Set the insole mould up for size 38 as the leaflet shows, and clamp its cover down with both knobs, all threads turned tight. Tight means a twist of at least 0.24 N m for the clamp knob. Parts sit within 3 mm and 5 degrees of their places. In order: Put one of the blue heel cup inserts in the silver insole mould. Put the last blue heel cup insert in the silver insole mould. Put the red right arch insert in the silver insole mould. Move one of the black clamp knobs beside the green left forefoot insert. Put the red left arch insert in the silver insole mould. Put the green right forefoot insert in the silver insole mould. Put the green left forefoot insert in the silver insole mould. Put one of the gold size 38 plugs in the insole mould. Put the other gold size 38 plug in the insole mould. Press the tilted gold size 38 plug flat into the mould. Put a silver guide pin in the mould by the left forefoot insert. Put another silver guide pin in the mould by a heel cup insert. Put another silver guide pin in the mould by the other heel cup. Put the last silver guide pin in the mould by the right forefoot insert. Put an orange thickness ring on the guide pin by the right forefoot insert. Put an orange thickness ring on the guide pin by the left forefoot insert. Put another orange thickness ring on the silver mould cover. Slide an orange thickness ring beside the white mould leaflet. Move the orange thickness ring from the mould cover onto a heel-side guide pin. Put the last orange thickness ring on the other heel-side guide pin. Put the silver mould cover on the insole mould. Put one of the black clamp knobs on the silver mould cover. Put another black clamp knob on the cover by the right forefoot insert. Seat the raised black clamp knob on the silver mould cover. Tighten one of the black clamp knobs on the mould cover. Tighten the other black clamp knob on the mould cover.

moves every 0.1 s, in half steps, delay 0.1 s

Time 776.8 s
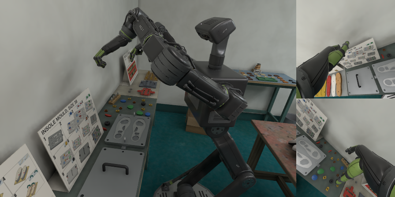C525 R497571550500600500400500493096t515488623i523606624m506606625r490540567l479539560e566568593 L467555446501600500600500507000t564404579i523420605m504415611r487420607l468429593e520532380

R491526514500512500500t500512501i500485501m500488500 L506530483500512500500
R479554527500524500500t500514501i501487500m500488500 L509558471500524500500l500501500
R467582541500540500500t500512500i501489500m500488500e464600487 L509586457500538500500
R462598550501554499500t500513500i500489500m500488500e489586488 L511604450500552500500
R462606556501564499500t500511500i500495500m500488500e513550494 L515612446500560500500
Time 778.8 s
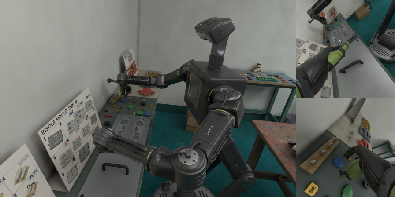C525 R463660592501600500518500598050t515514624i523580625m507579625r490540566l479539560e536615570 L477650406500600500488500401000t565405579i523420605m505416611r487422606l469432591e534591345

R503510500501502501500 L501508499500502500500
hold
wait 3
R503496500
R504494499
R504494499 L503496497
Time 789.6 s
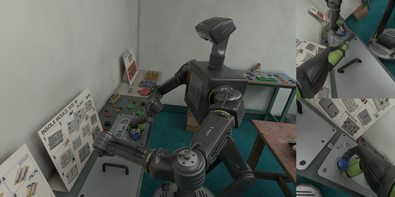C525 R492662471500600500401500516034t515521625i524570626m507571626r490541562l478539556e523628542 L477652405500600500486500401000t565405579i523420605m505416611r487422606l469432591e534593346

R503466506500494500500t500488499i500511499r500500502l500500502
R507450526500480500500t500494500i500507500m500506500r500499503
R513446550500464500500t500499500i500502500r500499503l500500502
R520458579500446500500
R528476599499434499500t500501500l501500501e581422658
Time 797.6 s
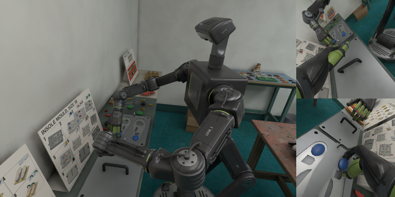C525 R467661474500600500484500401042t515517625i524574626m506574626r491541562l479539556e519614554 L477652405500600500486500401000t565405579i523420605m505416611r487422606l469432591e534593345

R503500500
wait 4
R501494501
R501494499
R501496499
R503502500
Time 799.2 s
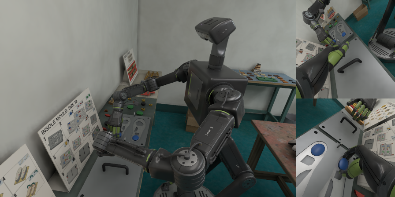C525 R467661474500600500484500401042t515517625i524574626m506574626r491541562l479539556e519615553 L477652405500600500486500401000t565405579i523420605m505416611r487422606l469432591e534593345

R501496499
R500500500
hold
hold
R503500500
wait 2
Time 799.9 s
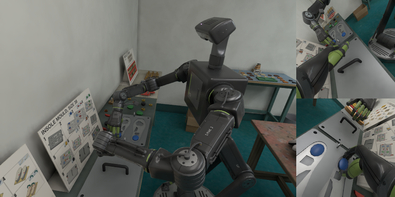C525 R467661474500600500484500401042t515517625i524573626m506573626r491541562l479539556e519615553 L477652405500600500486500401000t565405579i523420605m504416611r487422606l469432591e534593345

R504496502
hold
hold
R501500501
hold
hold
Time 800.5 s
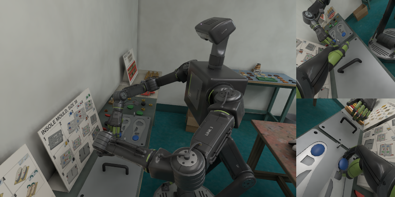C525 R467661474500600500484500401042t515517625i524573626m506574626r491541562l479539556e519615553 L477652405500600500486500401000t565405579i523420605m505416611r487422606l469432591e534593345

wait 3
R503502500t500502500m500499500
Rt500501500i500500501m500499500
Rt500498500i500503500m500503500
R503498500t500496500i500505500m500505500
R501486499t500493500i500511500m500510500r500500501l500500501
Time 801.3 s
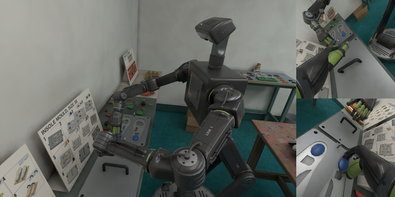C525 R467661474500600500484500401044t515514625i524573626m506574625r491541562l479539556e519615553 L477652406500600500486500401000t565405579i523420605m505416611r487422606l469432591e534593345

R500466500t500496500i500512500m500511500r500500502l500500502
R497440506500506500500t500499500m500506500
R492422515500514500500i500501500m500501500r500500502l500500502
R475428541500522500500i500498500m500498500
R457446569501526499500t500501500r500499502e504464534
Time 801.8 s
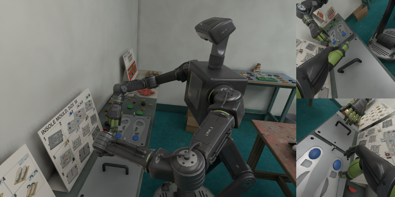C525 R466648476500600500478500403059t515511625i524584626m506584625r491541565l478539559e518611555 L477652405500600500486500401000t565405579i523420605m505416611r487422606l469432591e534593345

R443470589501530499500e510468534
R440492598500530500500i500499500
R441512596500530500500
R448530585501528501500
R464550559501524501500
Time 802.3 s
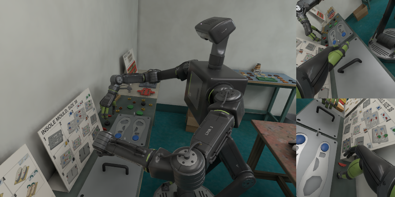C525 R450645500500600500452500412056t515511625i523582626m506583625r491540566l478539559e521604564 L477652406500600500486500401000t565405579i523420605m505416611r487422606l469432591e534592345

R483568532501518501500
R497564511500512500500
R501546501
R503524500501502501500
hold
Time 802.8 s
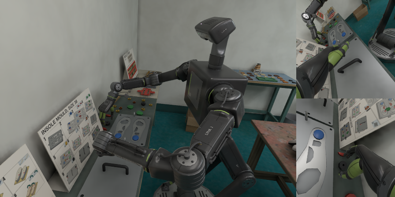C525 R446660506501600500442500419056t515511625i523582626m506583625r491540566l478539559e524609564 L477652406500600500486500401000t565405579i523420605m505416611r487422606l469432591e534592345

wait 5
R501496499
hold
hold
R501498499
hold
R501494499t500505500i500495500m500494500 L503496500
R503480500t500511500i500489500m500488500 L503484500
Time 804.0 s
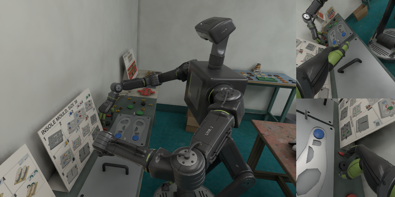C525 R446660506500600500442500419056t515511625i523582626m506583625r491540566l478539559e524610564 L477652406500600500486500401000t565405579i523420605m505416611r487422606l469432591e534592345

R501462507500498500500t500511500i500488500m500488500 L503472500
R495452534500492500500t500510500i500494500m500494500 L501476501
R491452565500486500500t500504500i500495500m500496500 L500492503
R487472596500480500500t500500499i500498499m500498499 L500514503
R483498607499478499500t500503499i500496499m500496499r499501498l501500499 L501526501
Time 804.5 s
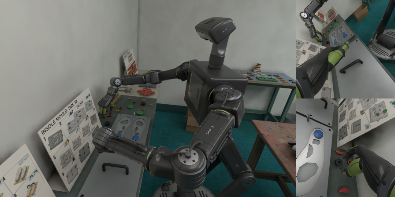C525 R445651513500600500446500416031t515524625i524570626m506570626r491540566l478539559e524606566 L477648406500600500486500401000t565405579i523420605m505416611r487422606l469432591e534591345

R487532593499480499500t500502500i500499500m500499500r499500500l500500501 L500520500
R492554566500482500500l500500501
R498558534501488499500r500500501
R502546511503494500500 L504498499501500501500
R503524500
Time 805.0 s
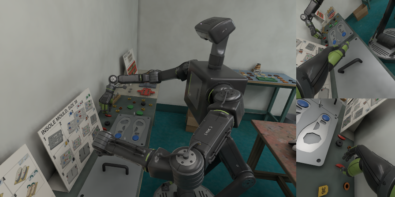C525 R442660533500600499461499408026t515526625i524567626m506567625r490540566l478539560e522606564 L476652406500600500486500401000t565405579i523420605m505416611r487422606l469432591e533593346

R503506500
hold
R503496500500500500500
hold
hold
R501480499500502500500
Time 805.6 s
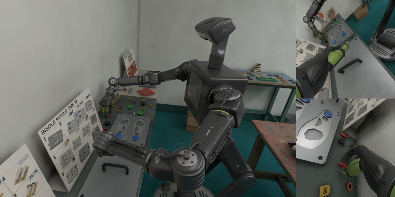C525 R442663534500600500462500408026t515526625i524568626m506567625r490540566l478539560e522607563 L476652406500600501486501401000t565405579i523420605m505416611r487422606l469432591e534593346

R500458500500506500500e499480514
R501430501500518500500
R504408502500534500500
R507390505500550503500
R512382511501560501500
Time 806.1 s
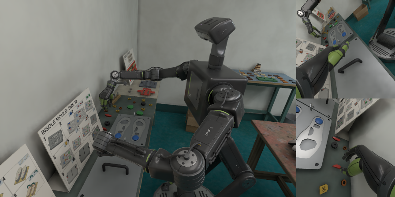C525 R442647534500600500446500416026t515526625i524568626m506567625r490540566l478539560e525602570 L476652406500600501486501401000t565405579i523420605m505416611r487422606l469432591e534593346

R526384523500566500500
R538398533499566501500
R556434547499558501500
R564470553499546499500
R556492547499532499500
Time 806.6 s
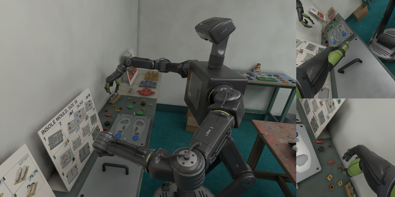C525 R452623543499600501409500458026t515526625i524568626m506567625r490540566l478539560e539590584 L476652406500600501486501401000t565405579i523420605m504416611r487422606l469432591e534593346

R538498533499520499500
R520498517
R507498502500502500500
R501498499
hold
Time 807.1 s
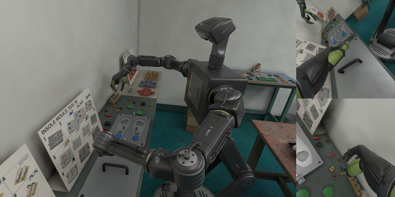C525 R459623549500600500405500470026t515526625i524567626m506567625r490540566l478539560e550584589 L476652406500600501486500401000t565405579i523420605m505416611r487422606l469432591e534593346

hold
hold
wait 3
R489516488500490500500
R476538476500476500500
R459562464500454500500e446540470
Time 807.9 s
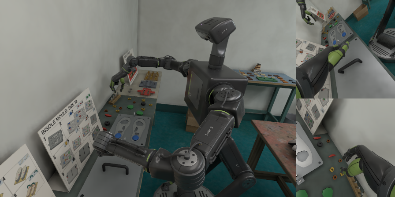C525 R457626547500600500406500465026t515526625i524567626m506567625r490540566l478539560e549585589 L477652406500600501486500401000t565405579i523420605m505416611r487422606l469432591e534593346

R450576456500438500500
R447586453500428500500
R451590455500424500500
R462586464500432500500
R477580475501446501500
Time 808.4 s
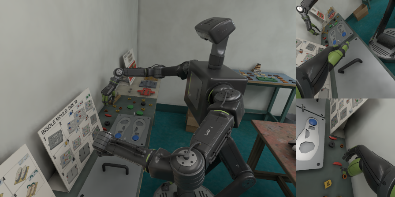C525 R444647536501600499443500418026t515526625i524567626m506568625r490540566l478539560e530599575 L476652406500600500486500401000t565405579i523420605m505416611r487422606l469432591e534593346

R493564490501468501500
R500546497501484501500
R501522501501494501500
hold
R503498500
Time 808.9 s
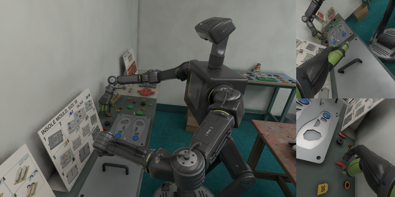C525 R441661534500600500461500408026t515526625i524567626m506567625r490540566l478539560e521605564 L477652406500600501486500401000t565405579i523420605m505416611r487422606l469432591e534593346

hold
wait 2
R500508500t500506500i500494500m500495500
R499520501
R499524501t500506500i500494500m500495500
R500518500t500505500i500494500m500495500
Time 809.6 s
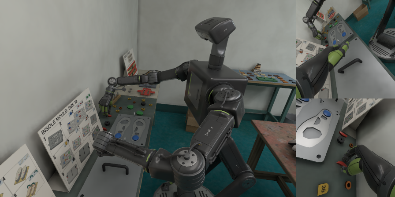C525 R441664535500600500461500408017t515531625i524562626m506563625r490540566l478539560e521606563 L477652406500600501486501401000t565405579i523420605m505416611r487422606l469432591e534593346

R501510499t500505500i500494500m500495500
Rt500500499i500499500m500495500
Rt500503499i500498499m500499499r500500499
Rm500500499l501500499
Rr500500498
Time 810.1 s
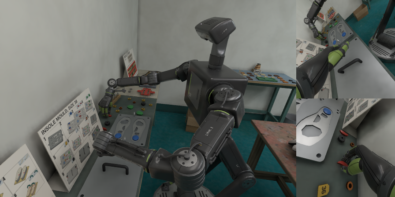C525 R440665534500600500461500408012t515532625i524559626m506559625r490540566l478539560e520607562 L477652406500600501486501401000t565405579i523420605m505416611r487422606l469432591e534593346

Rl500500498
hold
R503496500
R503480500500496500500
R506458497500488500500
R521432484500472500500
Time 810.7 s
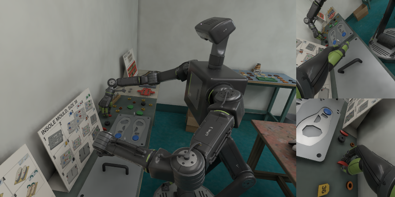C525 R440664535500600500462500407012t515532625i524559626m507560625r490540564l478539558e520607562 L476652406500600501486501401000t565405579i523420605m505416611r487422606l469432591e534593346

R540420467500452500500
R565436447499436501500e495478510
R584462432499424499500
R596482427499416499500
R597492423499412499500
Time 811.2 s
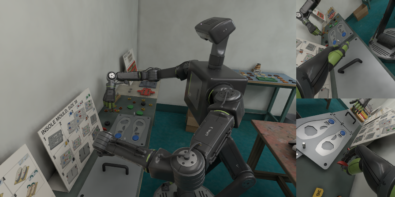C525 R453650524499600501508501400012t515532625i524559626m507560625r490540564l478539558e520602565 L477652406500600501486501401000t565405579i523420605m505416611r487422606l469432591e534593346

R599498421500410497500
R599498421500410497500
R599500421497414497500
R597504423497420497500e478510463
R587520432499432499500e476502465
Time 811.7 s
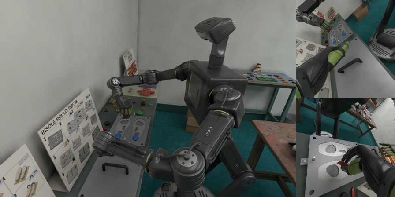C525 R479649504499600500578501437012t515532625i524559626m507560625r490540564l478539558e517606559 L476652406500600501486501401000t565405579i523420605m505416611r487422606l469432591e534593346

R571536444499446499500e482508465
R543546467499464499500
R520542487499480499500
R507524499
R503506500500498500500
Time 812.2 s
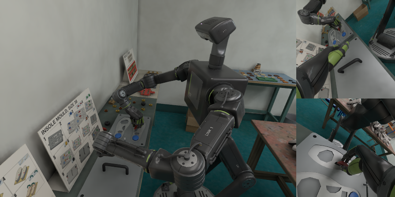C525 R493659492500600500597500476012t515532625i524559626m507560625r490540564l478539558e514609551 L476652406500600501486501401000t565405579i523420605m505416611r487422606l469432591e534593346

hold
R501498501
hold
hold
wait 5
R501500504500510500500
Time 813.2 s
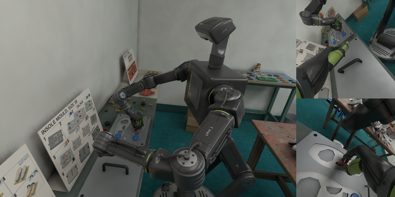C525 R493660492500600500597500477012t515532625i524559626m507560625r490540564l478539558e514609551 L476652406500600501486501401000t565405579i523420605m505416611r487422606l469432591e534593346

R501502504500520500500
R503504503500516500500
R503504500
R500504500
R500502500
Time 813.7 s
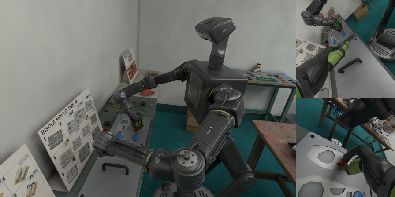C525 R493661493500600500594500467012t515532625i524559626m507560625r490540564l478539558e515610553 L477652406500600501486501401000t565405579i523420605m505416611r487422606l469432591e534593346

hold
R503500500
hold
hold
hold
Rt501502500i500499500
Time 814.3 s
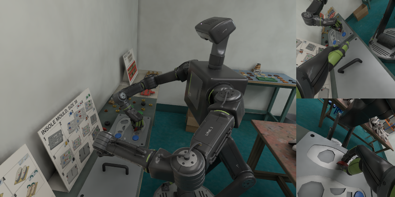C525 R493662492500600500594500467012t515532625i524559626m507560625r490540564l478539558e515610553 L476652406500600501486501401000t565405579i523420605m505416611r487422606l469432591e534593346

R501500501t501500500i500499500m500499500
Rt500498500i500502500m500502500
R501496501t500496500i500504500m500505500
R501482501500502500500t500489500i501512500m500511500l500500501
R497464503500508500500t500482499i500518499m500516500r500500501
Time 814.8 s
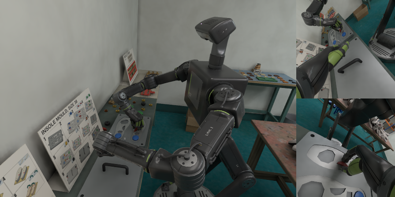C525 R493661492500600500594500467019t515529625i524562626m507564625r490540564l478539558e515610553 L477652406500600501486501401000t565405579i523420605m505416611r487422606l469432591e534593346

R480450507500530500500t500487499
R458446513500554500500r500500501l501500501
R437460519500572500500t500499500i499502500r500500501
R425478525500582500500e511482530
R422490524500586500500
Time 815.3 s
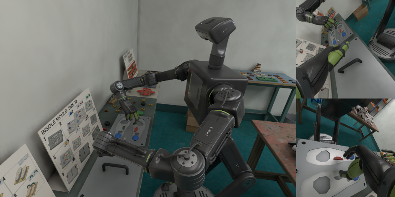C525 R483650495500600500572500431049t515515624i524579625m507578625r490540566l479539559e517606558 L477652406500600501486501401000t565405579i523420605m505416611r487422606l469432591e534593346

R424494523501588501500
R427500523501588501500
R427500523500588503500
R424504523500588503500
R422510522500586503500e507494510
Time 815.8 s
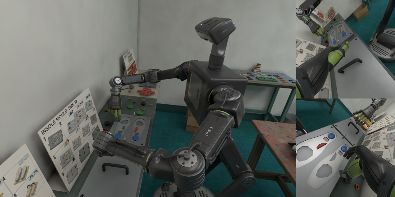C525 R462649502501600500499500400049t515515624i524579625m507578625r490540566l479539559e521604565 L476652406500600501486501401000t565405579i523420605m505416611r487422606l469432591e534593346

R427526520501580501500e503498503
R438538518503568503500e500510494
R466546510501544501500
R489540502500524503500
R501524499
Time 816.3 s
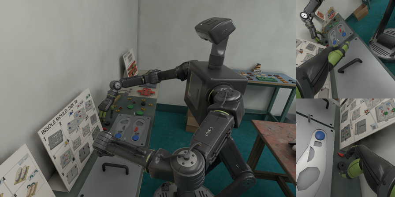C525 R446658506501600500444500417048t515515624i524579625m507578625r490540566l479539559e522605565 L476652406500600501486501401000t565405579i523420605m505416611r487422606l469432591e534593346

hold
R503500500501500501500
hold
hold
hold
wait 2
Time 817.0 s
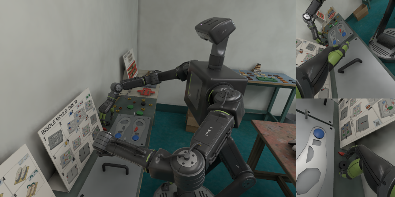C525 R446660506500600500442500419048t515515624i524579625m507578625r490540566l479539559e523607565 L476652406500600501486501401000t565405579i523420605m505416611r487422606l469432591e534593346

R503496497
hold
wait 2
R497504506t500506500i500495500m500495500
R494512508500502500500
R496518504t500505500i500496500m500495500
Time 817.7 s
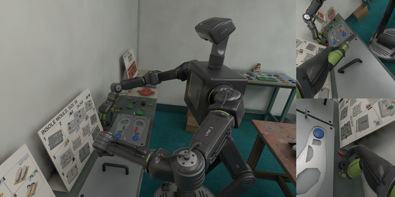C525 R446661506500600500442500419043t515518624i524576625m507576625r490540566l479539559e523607565 L477652406500600501486501401000t565405579i523420605m504416611r487422606l469432591e534593346

R499518501t500504500i500496500m500495500
R503512500t500504500i500496500m500495500
Rt500504500i500496500m500495500
Rt500504500i500496500m500495500
Rt500499500i500496500m500499500
